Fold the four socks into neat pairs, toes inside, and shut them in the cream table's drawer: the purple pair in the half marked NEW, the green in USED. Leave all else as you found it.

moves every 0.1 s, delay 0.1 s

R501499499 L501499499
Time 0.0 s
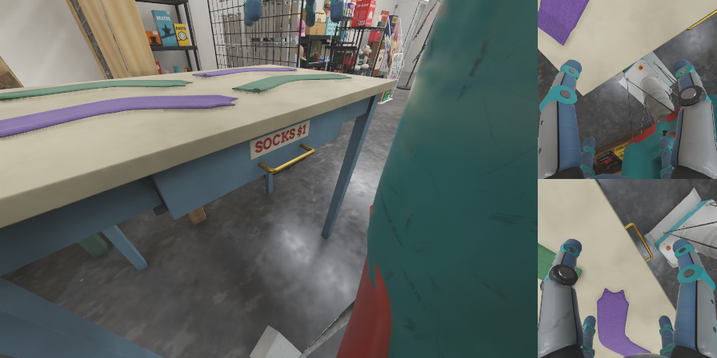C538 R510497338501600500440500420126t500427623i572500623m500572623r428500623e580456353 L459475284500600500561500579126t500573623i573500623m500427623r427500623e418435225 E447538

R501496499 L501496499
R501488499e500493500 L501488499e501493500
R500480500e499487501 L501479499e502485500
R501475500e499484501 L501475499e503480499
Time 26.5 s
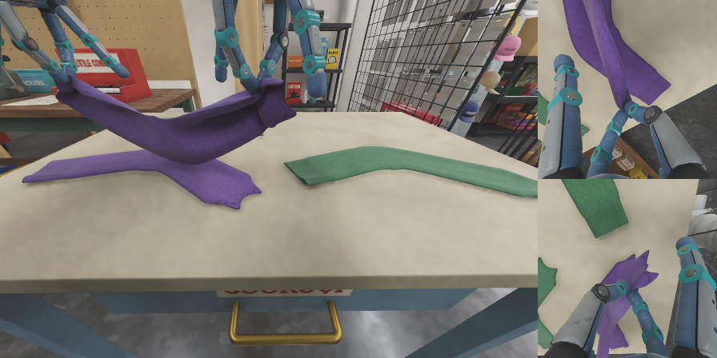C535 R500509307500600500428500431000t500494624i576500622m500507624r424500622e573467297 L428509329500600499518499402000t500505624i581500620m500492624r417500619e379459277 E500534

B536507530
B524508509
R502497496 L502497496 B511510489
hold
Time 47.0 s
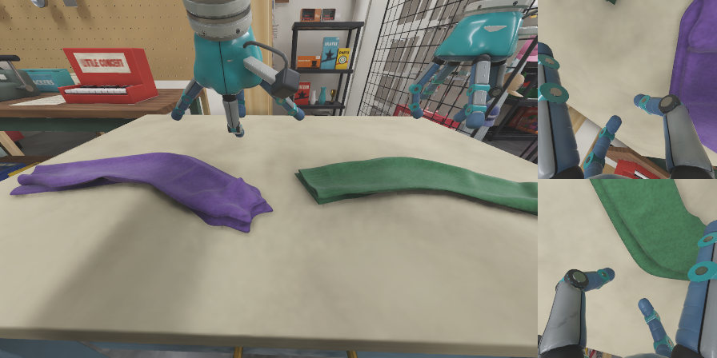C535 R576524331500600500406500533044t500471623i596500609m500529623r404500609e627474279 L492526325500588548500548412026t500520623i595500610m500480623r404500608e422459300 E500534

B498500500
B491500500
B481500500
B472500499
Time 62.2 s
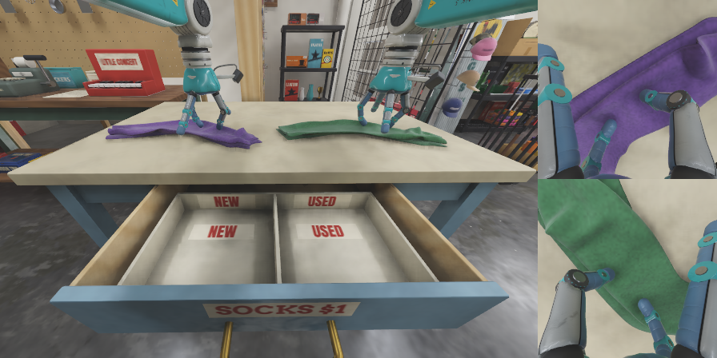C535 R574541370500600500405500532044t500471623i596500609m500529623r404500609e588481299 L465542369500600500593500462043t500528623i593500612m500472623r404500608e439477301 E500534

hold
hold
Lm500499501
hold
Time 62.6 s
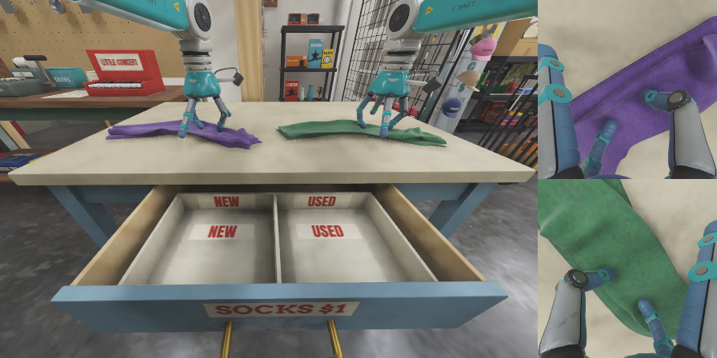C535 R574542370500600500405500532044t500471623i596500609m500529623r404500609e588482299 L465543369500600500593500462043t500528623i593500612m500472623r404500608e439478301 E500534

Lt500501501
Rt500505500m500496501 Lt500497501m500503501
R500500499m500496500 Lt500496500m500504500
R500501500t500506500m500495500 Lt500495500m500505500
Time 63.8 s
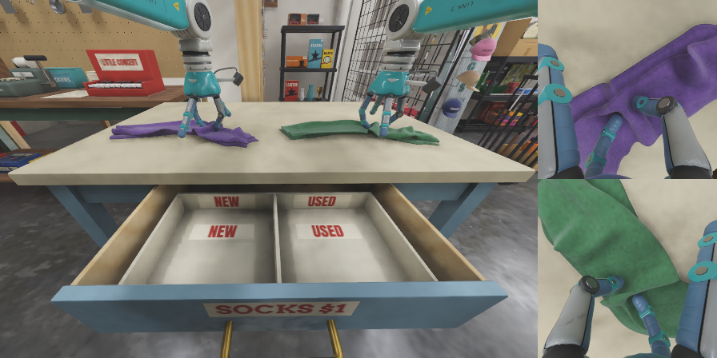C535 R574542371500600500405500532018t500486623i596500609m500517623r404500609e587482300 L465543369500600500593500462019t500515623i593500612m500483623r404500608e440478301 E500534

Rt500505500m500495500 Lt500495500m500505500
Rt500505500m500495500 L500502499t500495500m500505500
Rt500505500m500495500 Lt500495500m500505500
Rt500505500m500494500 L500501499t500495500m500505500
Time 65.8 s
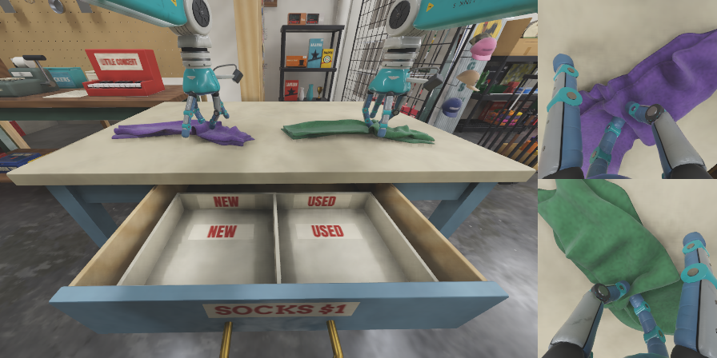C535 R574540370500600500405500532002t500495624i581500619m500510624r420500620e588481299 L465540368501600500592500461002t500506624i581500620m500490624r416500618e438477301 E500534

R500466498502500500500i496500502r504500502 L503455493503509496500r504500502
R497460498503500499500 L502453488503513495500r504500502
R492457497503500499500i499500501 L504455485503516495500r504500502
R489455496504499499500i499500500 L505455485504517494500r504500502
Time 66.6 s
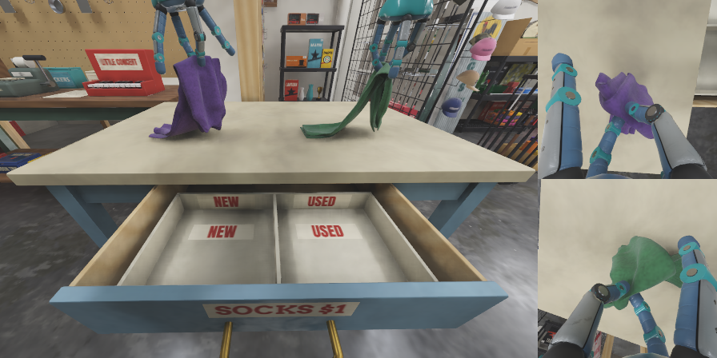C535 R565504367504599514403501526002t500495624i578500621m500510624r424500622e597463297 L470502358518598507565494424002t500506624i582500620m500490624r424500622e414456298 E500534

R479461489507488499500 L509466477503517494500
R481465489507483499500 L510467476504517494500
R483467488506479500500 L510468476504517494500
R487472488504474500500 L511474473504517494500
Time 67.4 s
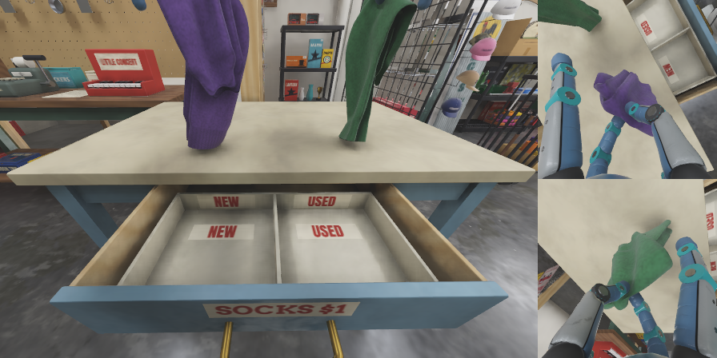C535 R553482358489596525409500458002t500495624i575500622m500510624r424500622e603455293 L479482336537593504521496402002t500506623i582500619m500490624r424500622e403452293 E500534

R500496479500456500500 L511497474502513496500
R500498477500455500500 L508497480502510496500
R500498474500455500500 L506498485502507497500
R499498473500455500500 L503498491501504498500
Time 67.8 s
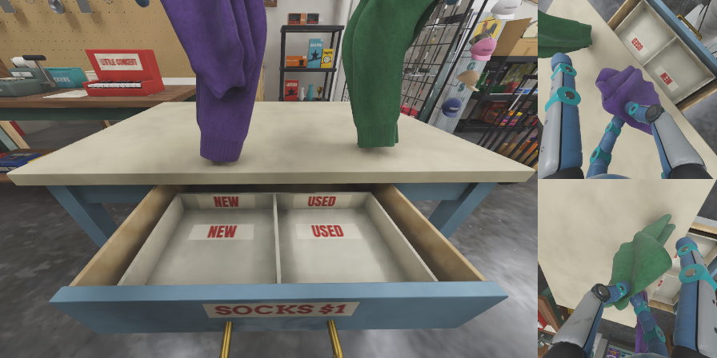C535 R553481349476596512455500411002t500495624i575500622m500510624r424500622e609457291 L483481326544590501503499400001t500506623i582500619m500490624r424500622e400454292 E500534

R499498474501455500500
R500499475500455500500e502500499
R500499476500455500500e501492498
R499498478501454500500e499483497
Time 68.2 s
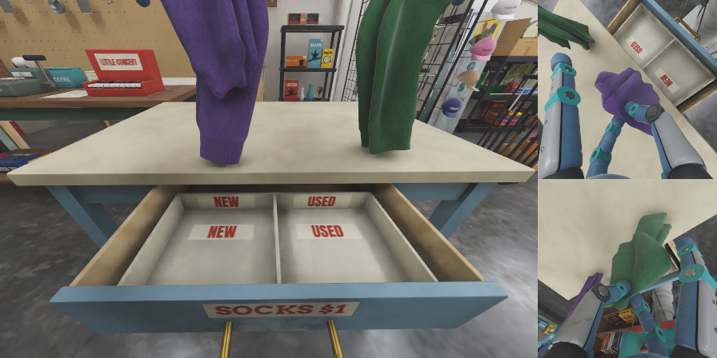C535 R553481337473596494521500402001t500495624i575500622m500510624r424500622e611459290 L484481325545589500501500400001t500505623i582500619m500490624r424500622e399454291 E500534

R498498481501454500500e495483499
R498498486500455500500e490480500
R498499490500455500500e487477500
R497498493501455500500e484476500
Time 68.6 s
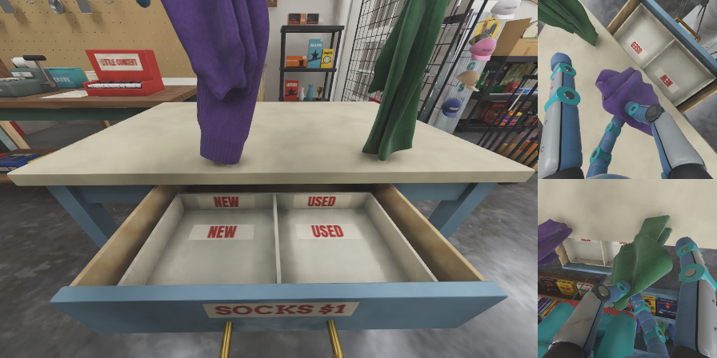C535 R552481329484596477583500445001t500495624i575500622m500510624r424500622e607448289 L484481325545590500501499400001t500505623i583500619m500490624r424500622e399454291 E500534

R497498494501455500500e482479501
R495499495500455500500e478481502 Le499496500
R492499496499455500500e476479501
R489498497498455499500e471478501 L500498499
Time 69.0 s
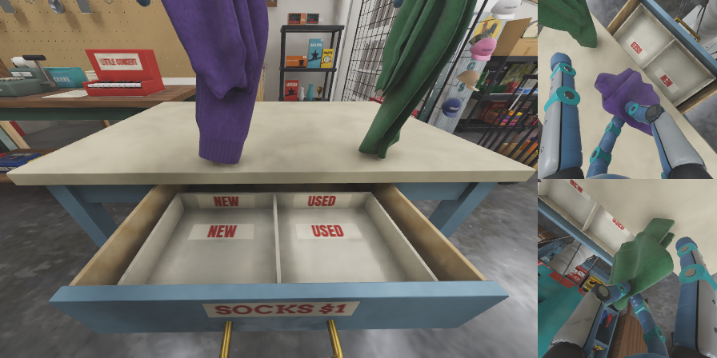C535 R551481328500596472600500502001t500495624i575500622m500510624r424500622e601441290 L484481325545590500501499400001t500505623i583500619m500490624r424500622e399453291 E500534

R486498497497454499500e468479500
R483498496497454498500e467481499
R483498496497455497500e468483498
R482498496497458496500e469484497
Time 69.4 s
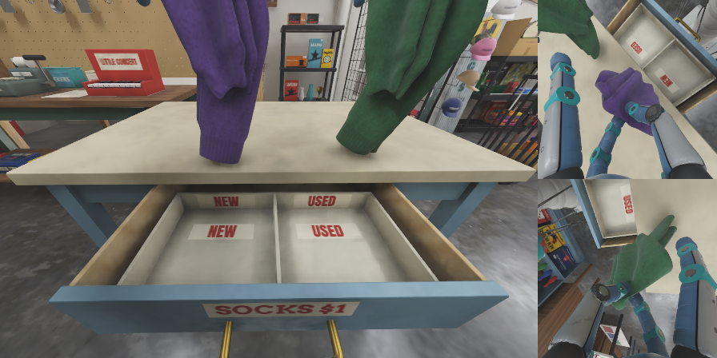C535 R545481327522594474576500565001t500495624i575500622m500510624r424500622e588432289 L484481325545590500501499400001t500505623i583500619m500490624r424500622e399453291 E500534

R482499496497461496500e472486495
R485499496498465496500e480491496
R487499497499469496500
R488498497500475497500
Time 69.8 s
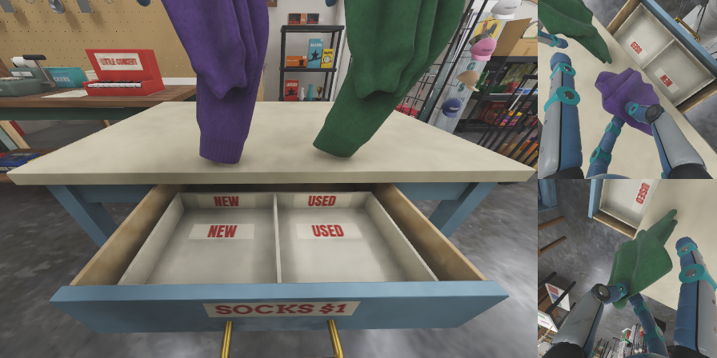C535 R538481326540591490524500597001t500495624i575500622m500510624r424500622e575426288 L484481325545590500501499400001t500505623i583500619m500490624r424500622e399453291 E500534

R490498497500481498500
R492498498500486498500
R493499498500490498500
hold
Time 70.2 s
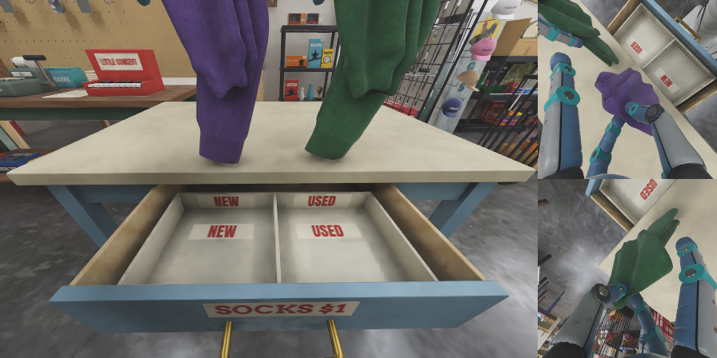C535 R534481325544590499501500600001t500495624i575500622m500510624r424500622e572425287 L484481325545590500501500400001t500505623i583500619m500490624r424500622e399453291 E500534

hold
R500498499500500500500
hold
hold
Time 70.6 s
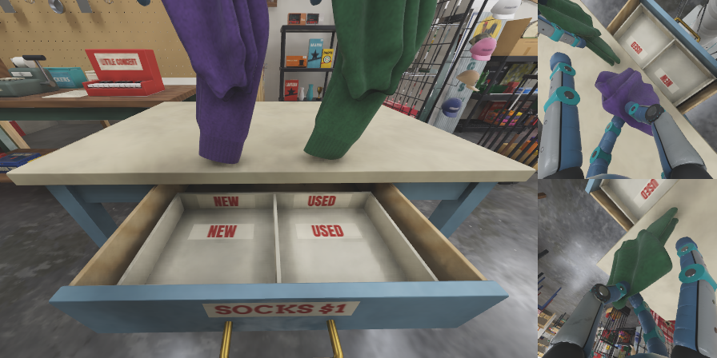C535 R534481325544590500500500600001t500495624i575500622m500510624r424500622e572425288 L484481325545590500501500400001t500505623i583500619m500490624r424500622e399453291 E500534

hold
hold
hold
B493500501
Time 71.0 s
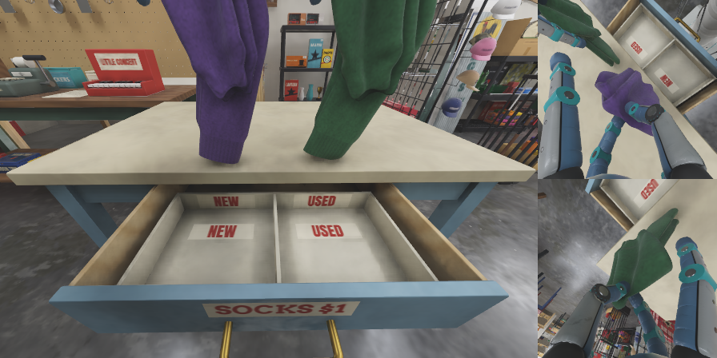C535 R534481325544590500500500600001t500495624i575500622m500510624r424500622e572425288 L484481325545590500501500400001t500505623i583500619m500490624r424500622e399453291 E500534

B479500501
R500497495 B464501496
B454502491
B448502493
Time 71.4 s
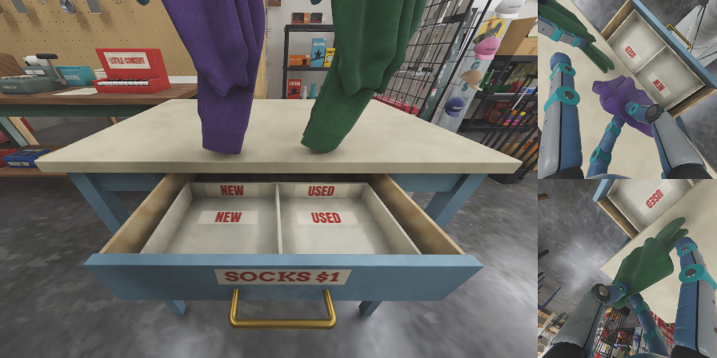C535 R534481325544590500500500600001t500495624i575500622m500510624r424500622e572425290 L484481325545589500501499400001t500505623i583500619m500490624r424500622e399453293 E500534

B447502494
B453502495
B463502496
B477502497
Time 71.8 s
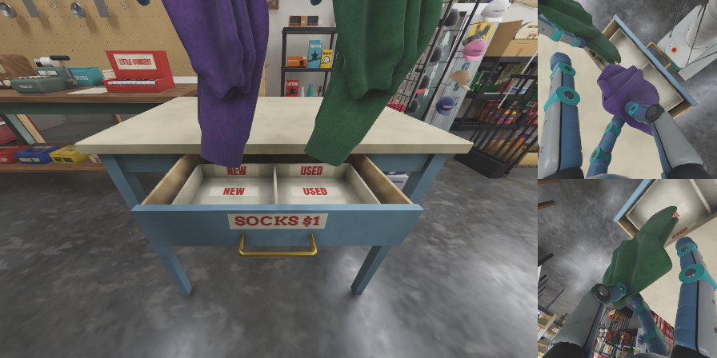C534 R534481325544590500500500600001t500495624i575500622m500510624r424500622e572425290 L484481325545590500501500400001t500505623i583500619m500490624r424500622e399453293 E500534

R500500502
hold
hold
hold
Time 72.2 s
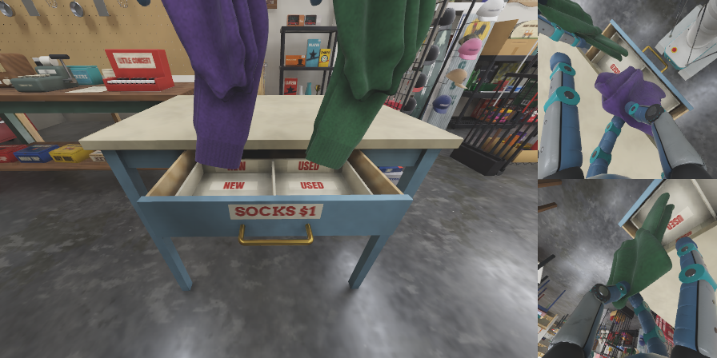C535 R534481325544590499500501600001t500495624i575500622m500510624r424500622e572425287 L484481325545590500501499400001t500505623i583500619m500490624r424500622e399453291 E500534

hold
hold
hold
hold
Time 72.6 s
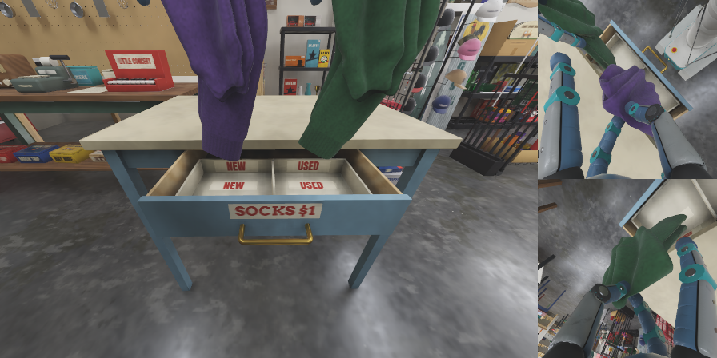C535 R534481325544590500500501600001t500495624i575500622m500510624r424500622e572425287 L484481325545590500501499400001t500505623i583500619m500490624r424500622e399453291 E500534

hold
B500500500
hold
hold
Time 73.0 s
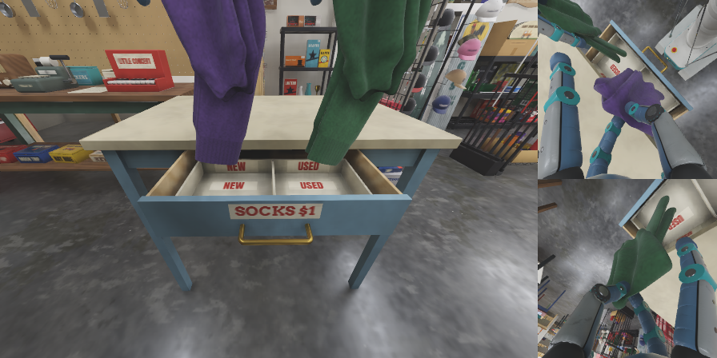C535 R534481325544590500500500600001t500495624i575500622m500510624r424500622e572425287 L484481325545590500501499400001t500505623i583500619m500490624r424500622e399453291 E500534

hold
hold
hold
hold
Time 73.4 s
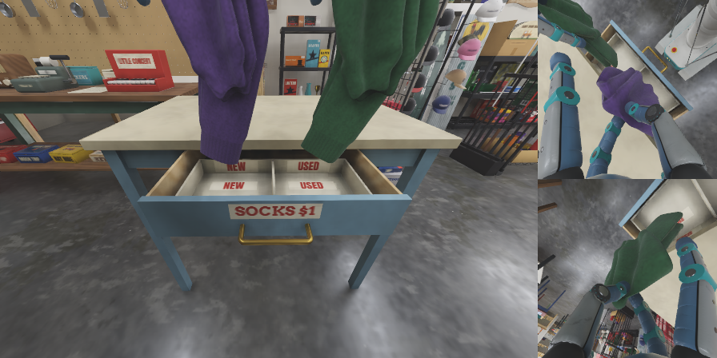C535 R534481325544590500500500600001t500495624i575500622m500510624r424500622e572425288 L484481325545590500501499400001t500505623i583500619m500490624r424500622e399453291 E500534

hold
hold
hold
hold
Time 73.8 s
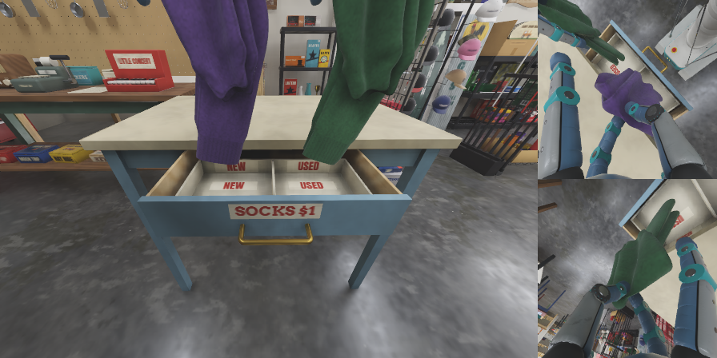C535 R534481325544590500500500600001t500495624i575500622m500510624r424500622e572425288 L484481325545590500501500400001t500505623i583500619m500490624r424500622e399453291 E500534

hold
hold
hold
hold
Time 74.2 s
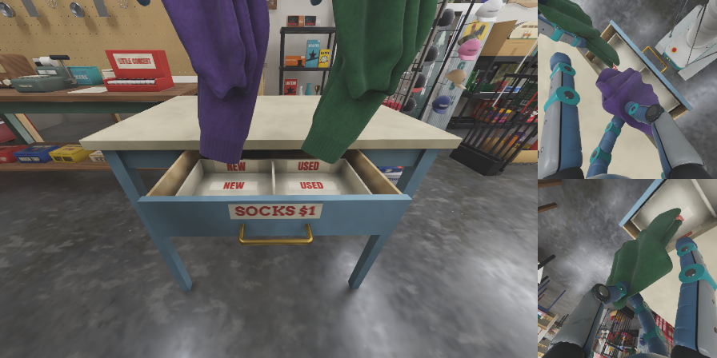C535 R534481325544590500500500600001t500495624i575500622m500510624r424500622e572425288 L484481325545590500501500400001t500505623i583500619m500490624r424500622e399453291 E500534

hold
hold
hold
hold
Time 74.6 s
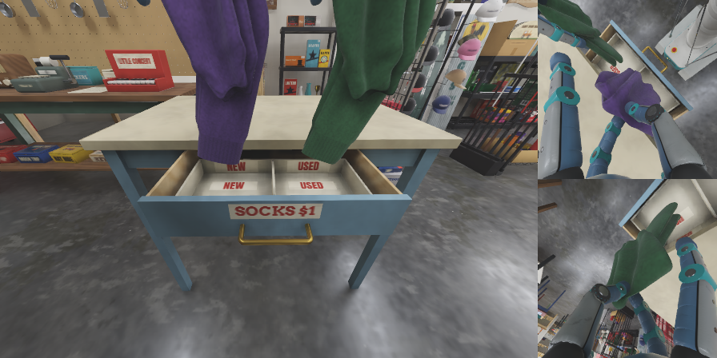C535 R534481325544590500500500600001t500495624i575500622m500510624r424500622e572425288 L484481325545590500501500400001t500505623i583500619m500490624r424500622e399453291 E500534

hold
hold
hold
hold
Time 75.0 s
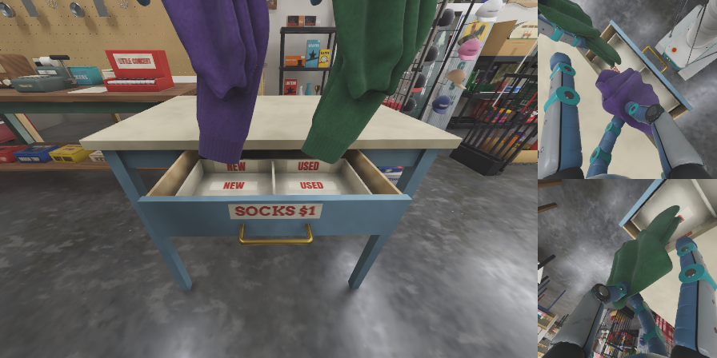C535 R534481325544590500500500600001t500495624i575500622m500510624r424500622e572425288 L484481325545590500501500400001t500505623i583500619m500490624r424500622e399453291 E500534

hold
hold
hold
hold
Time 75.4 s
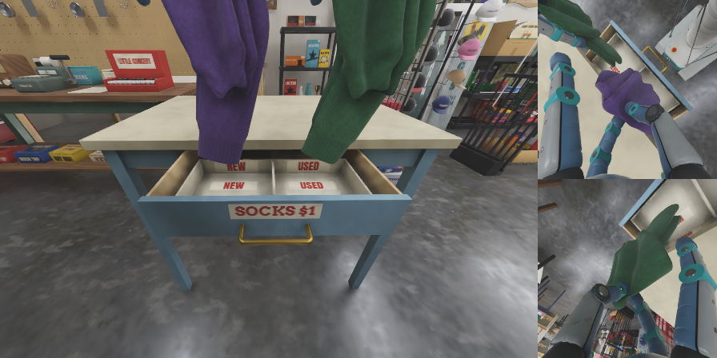C535 R534481325544590500500500600001t500495624i575500622m500510624r424500622e572425288 L484481325545590500501500400001t500505623i583500619m500490624r424500622e399453291 E500534

hold
hold
hold
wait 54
R500510498 L499510498
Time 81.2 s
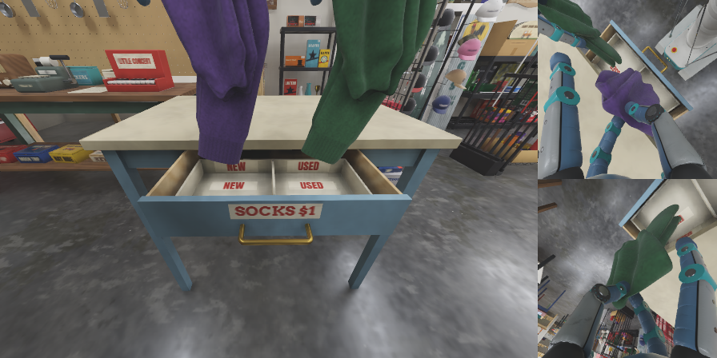C535 R534481325544590500500500600001t500495624i575500622m500510624r424500622e572425288 L484481325545590500501500400001t500506623i583500619m500490624r424500622e399453291 E500534

R501523497 L498523497
R501533497 L498533497
R501537496 L498537496
R501538495 L498538495
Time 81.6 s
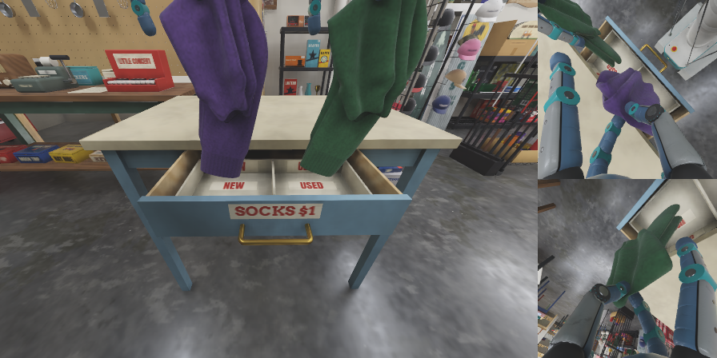C535 R534490325544590500500500600001t500495624i575500622m500510624r424500622e573429290 L483490324545589500501500400001t500506623i583500619m500490624r424500622e397458291 E500534

R501538497e499515508 L497538497
R500537503500499500500 L497537504
R500535510500498500500 L498535511500499501500
R501531520499498500500 L499531519499497501500
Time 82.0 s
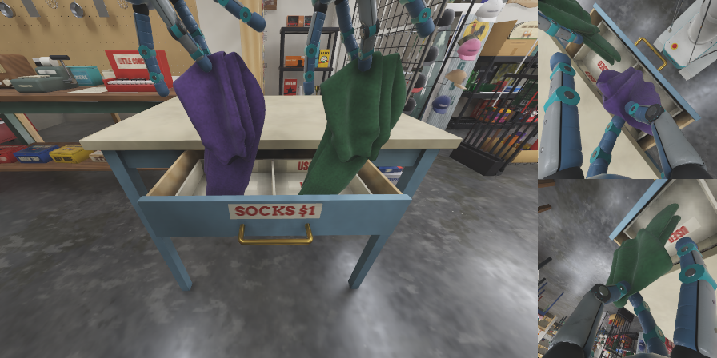C535 R535508324545590500499501600001t500495624i575500622m500510624r424500622e573436294 L482508324545589500501499400001t500506623i583500619m500491624r424500622e394467291 E500534

R500528526499497501500 L500528525499497500500
R498528527499498500500 L499528527
R498528525 L499529525
R498529524 L499529524500500500500e514514506
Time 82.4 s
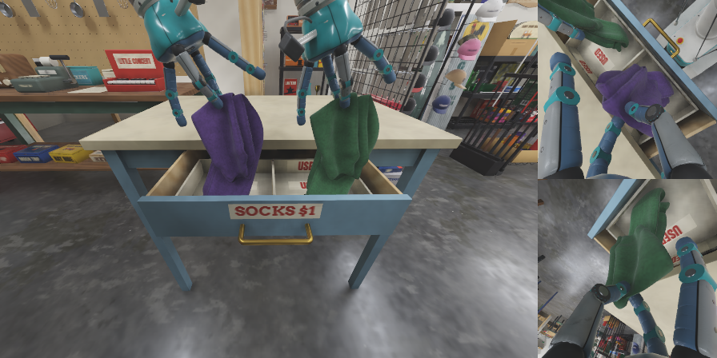C535 R534522335544590499496503600001t500495624i575500622m500510624r424500622e568448298 L482522334544590500504498400001t500506623i583500619m500491624r424500622e398474293 E500534

R497530523501500501500 L499530523
R497532518503503500500 L499533519502503500500
R497533512504505500500 L499534512504506500500
R497530503506507502500 L499531503506508502500
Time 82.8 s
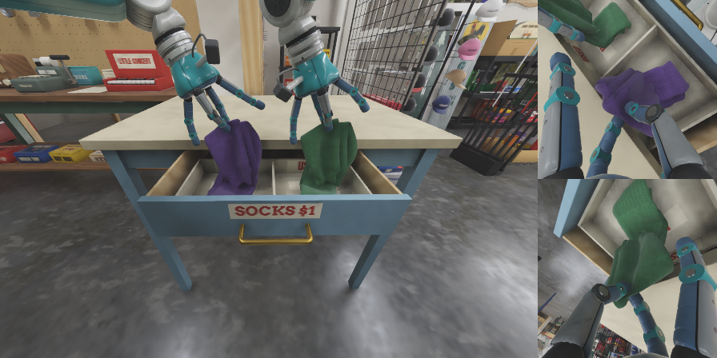C535 R533536345544590499499501600001t500495624i575500622m500510624r424500622e561461300 L482536344544590499502498400001t500506623i583500619m500491624r424500622e405482295 E500534

R498525495508510503500 L500526496508510503500
R499517489509511504500 L500518488509510504500
R498510484509510505500 L500512483508510505500
R498507482508510505500e512487500 L500508481508510505500
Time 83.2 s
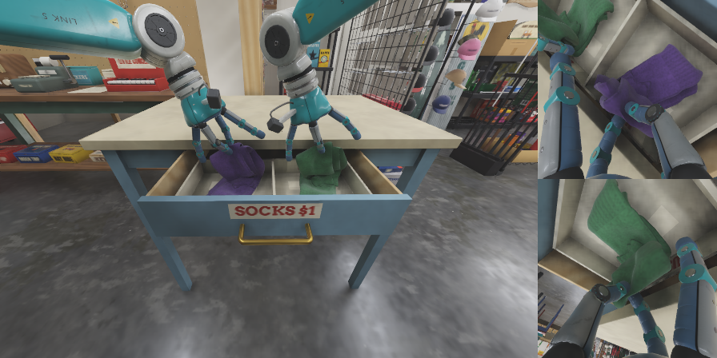C535 R532548343540592504514490598001t500495624i575500622m500510624r424500622e563466301 L481549343540592504486510402001t500505623i583500619m500490624r424500622e404487294 E500534

R499508482508509506500e511490501 L499507481509509506500
R499508481509508507500 L499508481509508507500
R500508481509506508500 L501508481509506508500
R501508482509505508500 L501508482509505509500
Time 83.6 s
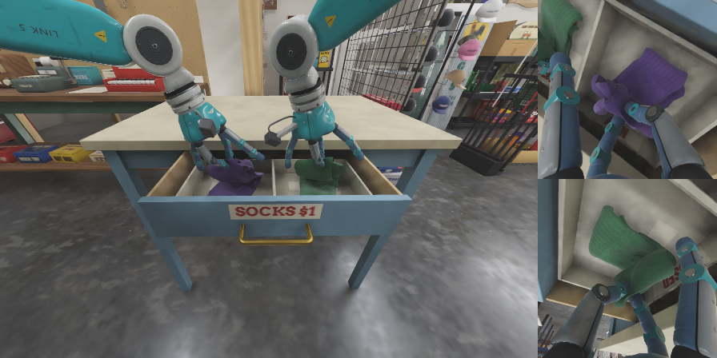C535 R531552336533594510527480594001t500495623i575500622m500510624r424500622e567462301 L481553336533594510473520406001t500505623i583500619m500491624r424500622e402487294 E500534

R500507482510505509500 L500508482509504509500
R500506483509504509500 L501507483509504508500
R501506485508503507500 L501505485508503507500
R500505488506502506500 L500504488506502506500
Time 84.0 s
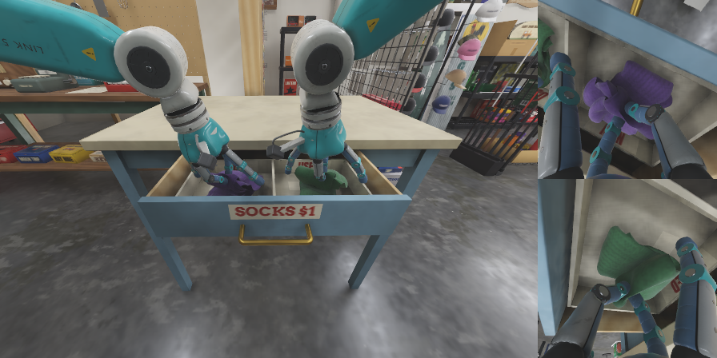C535 R531556329522595521536472589001t500495623i575500622m500510624r424500622e573459301 L481557329522595521463528411001t500505623i583500619m500491624r424500622e403486294 E500534

R500503491504502504500 L500503491504502504500
R501501495 L501501495503501502500
R500499498501500501500 L500500498501500501500
L500499499
